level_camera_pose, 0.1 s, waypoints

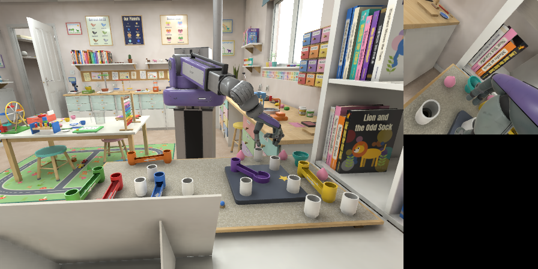R 252 285 769, 1 100 0, 100 -1 8, 50, tips 15 15 122, 24 80 123, 6 80 123, -8 32 78, -18 32 70. Base. Camera 415, -1 30 95, 100 2 0
R563571442501600500600499508050t500500500i500500500m500500500r500500500l500500500 B500500500

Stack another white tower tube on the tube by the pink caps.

R559574454500600500599500516049t500501500r500500499l500500501 B500499500
